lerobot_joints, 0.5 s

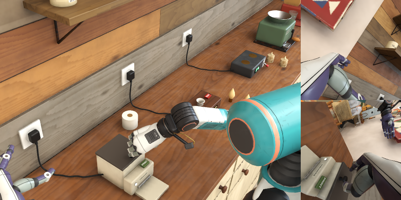R joints 52 38 -49 127 44 -74 -20, 497 -45 162, 58 -13 -80, 22 98 0, 18, tips 15 22 122, 15 73 123, 6 37 87, -9 31 78, -19 33 71. L joints 31 27 25 106 83 -68 37, 551 301 363, 32 -94 -13, -91 -27 -31, 93, tips 15 10 122, 21 -103 119, 4 -105 123, -13 -106 119, -28 -102 98. Torso joints 440. Camera -4 581 964, 47 -65 -59, -80 -60 3
{"right_j1.pos": 51.8, "right_j2.pos": 38.1, "right_j3.pos": -49.4, "right_j4.pos": 127.1, "right_j5.pos": 44.2, "right_j6.pos": -74.2, "right_j7.pos": -20.2, "right_grip.pos": 19, "right_thumb_x.pos": 15.2, "right_thumb_y.pos": 21.9, "right_thumb_z.pos": 122.0, "right_index_x.pos": 15.2, "right_index_y.pos": 72.7, "right_index_z.pos": 123.0, "right_middle_x.pos": 6.1, "right_middle_y.pos": 36.8, "right_middle_z.pos": 86.7, "right_ring_x.pos": -8.7, "right_ring_y.pos": 31.3, "right_ring_z.pos": 78.4, "right_little_x.pos": -18.6, "right_little_y.pos": 32.6, "right_little_z.pos": 70.7, "left_j1.pos": 31.1, "left_j2.pos": 27.3, "left_j3.pos": 24.8, "left_j4.pos": 105.5, "left_j5.pos": 82.9, "left_j6.pos": -67.8, "left_j7.pos": 36.6, "left_grip.pos": 100, "left_thumb_x.pos": 15.0, "left_thumb_y.pos": 9.7, "left_thumb_z.pos": 122.0, "left_index_x.pos": 21.3, "left_index_y.pos": -103.4, "left_index_z.pos": 119.1, "left_middle_x.pos": 4.0, "left_middle_y.pos": -104.9, "left_middle_z.pos": 122.9, "left_ring_x.pos": -12.6, "left_ring_y.pos": -105.6, "left_ring_z.pos": 119.4, "left_little_x.pos": -28.4, "left_little_y.pos": -101.5, "left_little_z.pos": 98.4, "t1.pos": 440.3}

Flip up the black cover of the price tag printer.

{"right_j1.pos": 49.3, "right_j2.pos": 38.3, "right_j3.pos": -50.5, "right_j4.pos": 121.5, "right_j5.pos": 42.7, "right_j6.pos": -68.0, "right_j7.pos": -24.2, "right_grip.pos": 4, "right_thumb_x.pos": 15.2, "right_thumb_y.pos": 32.9, "right_thumb_z.pos": 122.0, "right_index_x.pos": 16.3, "right_index_y.pos": 61.7, "right_index_z.pos": 122.1, "right_middle_x.pos": 6.0, "right_middle_y.pos": 36.2, "right_middle_z.pos": 86.1, "right_ring_x.pos": -8.7, "right_ring_y.pos": 30.4, "right_ring_z.pos": 77.9, "right_little_x.pos": -18.2, "right_little_y.pos": 32.9, "right_little_z.pos": 71.1, "left_j1.pos": 31.1, "left_j2.pos": 27.3, "left_j3.pos": 24.8, "left_j4.pos": 105.5, "left_j5.pos": 82.9, "left_j6.pos": -67.8, "left_j7.pos": 36.6, "left_grip.pos": 100, "left_thumb_x.pos": 15.0, "left_thumb_y.pos": 9.7, "left_thumb_z.pos": 122.0, "left_index_x.pos": 21.3, "left_index_y.pos": -103.4, "left_index_z.pos": 119.1, "left_middle_x.pos": 4.0, "left_middle_y.pos": -104.9, "left_middle_z.pos": 122.9, "left_ring_x.pos": -12.6, "left_ring_y.pos": -105.6, "left_ring_z.pos": 119.4, "left_little_x.pos": -28.4, "left_little_y.pos": -101.5, "left_little_z.pos": 98.4, "t1.pos": 440.3}
